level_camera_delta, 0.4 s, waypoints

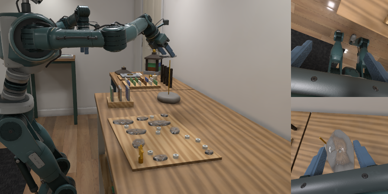R 114 128 1353, 58 71 39, 56 0 -83, 57. L -336 136 1519, 0 100 0, 40 0 -92, 110. Base. Camera 387, 0 25 97, 100 -2 0

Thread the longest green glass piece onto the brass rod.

R517516572500500499487 L500500500 B500500500
